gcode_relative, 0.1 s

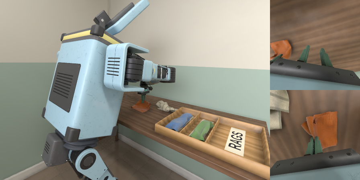R 499 26 896, -1 0 -100, -100 -2 1, 3. L 455 268 1010, 0 1 -100, 49 87 0, 36. Base. Camera -368 -630 1246, 74 64 -22, 66 -75 2

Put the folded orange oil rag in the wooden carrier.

T1 G91 G1 X-8.2 Y-0.1 Z7.7 A0.0 B0.0 C0.0 S1.5
